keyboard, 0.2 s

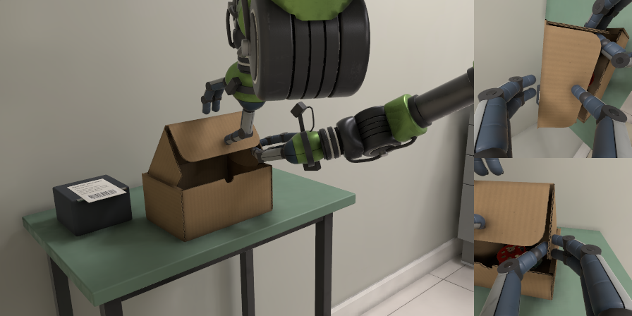R 40 257 942, -71 20 67, 66 -12 74, 0, tips 0 -12 145, 12 5 146, -12 3 143. L -38 184 890, -46 67 58, 45 74 -51, 55, tips 0 38 146, 12 -34 146, -12 -34 146. Base. Camera 387, -1 28 96, 100 4 0

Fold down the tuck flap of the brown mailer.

R> index 0 2 1 L> d1 r1 s1 x1 thumb 0 -2 -1
